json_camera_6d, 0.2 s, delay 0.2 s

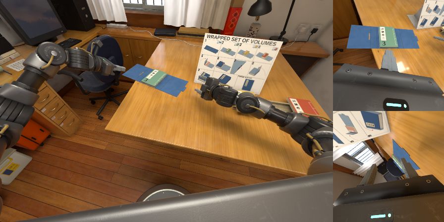R 187 -157 698, -36 -46 81, -20 89 42, 66. L -237 -227 656, 58 -11 81, 71 54 -44, 0. Base. Camera 542, 0 -63 -78
{"right": {"position": [0.187, -0.157, 0.698], "rotation": [0.910, 0.012, 0.413, -0.202, 0.886, 0.418], "gripper": 0.066}, "left": {"position": [-0.237, -0.227, 0.656], "rotation": [0.391, -0.833, -0.392, 0.715, 0.543, -0.441], "gripper": 0.000}, "base": [0.000, 0.000, 0.000]}

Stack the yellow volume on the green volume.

{"right": {"position": [0.274, -0.115, 0.658], "rotation": [0.902, -0.097, 0.421, -0.141, 0.855, 0.500], "gripper": 0.069}, "left": {"position": [-0.237, -0.227, 0.656], "rotation": [0.391, -0.833, -0.392, 0.715, 0.543, -0.440], "gripper": 0.000}, "base": [0.000, 0.000, 0.000]}
